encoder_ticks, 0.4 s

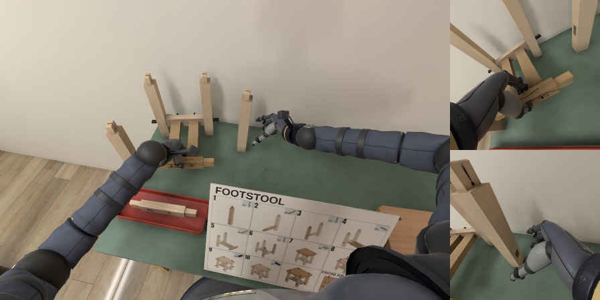R joints 53 59 -88 91 -3 -17 141, 607 -256 125, 32 65 -69, 90 -43 1, 71, tips 15 -12 123, 15 104 124, 6 43 74, -10 41 66, -21 39 60. L joints 32 18 -51 91 17 -66 42, 560 35 89, -2 -10 -99, -98 19 0, 18, tips 16 -30 124, 24 -63 125, 7 -63 125, -10 -43 56, -22 -42 51. Torso joints 755. Base. Head -14 54. Camera 122 -17 718, 58 -14 -80, -24 -97 0
2652,2714,1046,3082,2016,1854,3652,71,15,-12,123,15,104,124,6,43,74,-10,41,66,-21,39,60,2414,2255,1471,3082,2237,1296,2531,18,16,-30,124,24,-63,125,7,-63,125,-10,-43,56,-22,-42,51,755,0,0,2048,1893,2658

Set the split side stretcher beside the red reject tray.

2633,2768,1038,3229,1937,1728,3619,47,15,6,124,15,90,125,6,43,74,-10,41,66,-21,39,60,2414,2255,1471,3084,2238,1295,2531,3,19,-58,113,21,-47,119,6,-50,120,-10,-43,56,-22,-42,51,755,0,0,2048,1893,2658
